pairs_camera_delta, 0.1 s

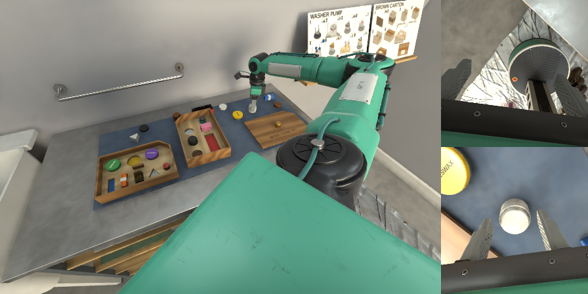R 168 -218 856, 2 64 77, 15 -76 63, 58. L -513 189 137, 1 64 77, 64 -59 49, 110. Base. Head -50 50. Camera 566, -1 -64 -77

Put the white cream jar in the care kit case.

R: position x=+0 y=+7 z=+9 rotation rx=+0.1 ry=-0.1 rz=+0.0 | L: position x=+0 y=+0 z=+0 | base forward=+0 left=+0 turn_left=+0.0
